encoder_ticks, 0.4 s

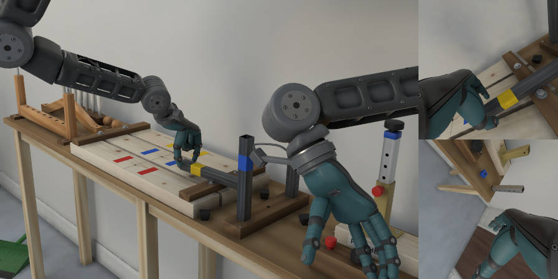R joints 0 44 -121 121 13 -104 154, -235 -246 197, -76 -11 -64, 45 -79 -41, 96, tips 15 -12 123, 21 106 124, 4 106 125, -13 107 122. L joints -8 39 -44 102 1 -36 34, 339 159 86, -1 0 -100, -91 42 1, 26, tips 15 -18 124, 15 -75 125, 6 -43 74, -10 -40 66. Torso joints 610. Base. Camera -816 -216 565, 91 25 -33, 27 -96 1
2045,2548,673,3424,2200,865,3801,96,15,-12,123,21,106,124,4,106,125,-13,107,122,1952,2491,1542,3211,2056,1643,2440,26,15,-18,124,15,-75,125,6,-43,74,-10,-40,66,610,0,0,2048

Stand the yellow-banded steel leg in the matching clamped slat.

2045,2548,673,3423,2200,865,3801,96,15,-12,123,21,106,124,4,106,125,-13,107,122,1953,2480,1541,3189,2050,1657,2438,25,15,-21,124,15,-72,125,6,-43,74,-10,-40,67,610,0,0,2048
